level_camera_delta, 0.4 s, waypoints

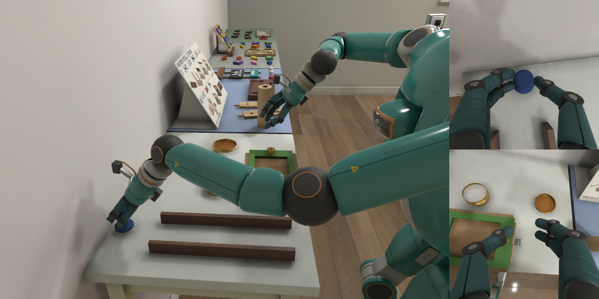R 121 417 951, -64 76 8, -3 -13 99, 36, tips 0 -27 145, 12 26 146, -12 26 147. L -261 510 628, -59 79 16, 27 1 96, 30, tips 0 24 146, 12 -23 146, -12 -22 146. Base. Camera 563, -1 48 88, 100 3 0

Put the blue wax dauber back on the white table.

R500500500500500500501t500500500i500500500m500501500 L501498500500500500514t500509500i500491501m500491501
